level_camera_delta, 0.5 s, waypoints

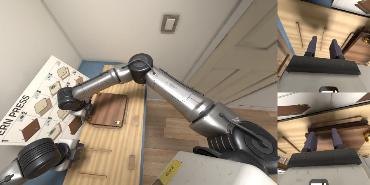R -290 522 159, 0 100 0, 8 0 100, 45. L -279 491 -35, 0 100 0, 8 0 100, 40. Base. Camera 605, 0 88 48, 100 0 0

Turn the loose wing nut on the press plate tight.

R547500476500500500499 L502500501 B500500500
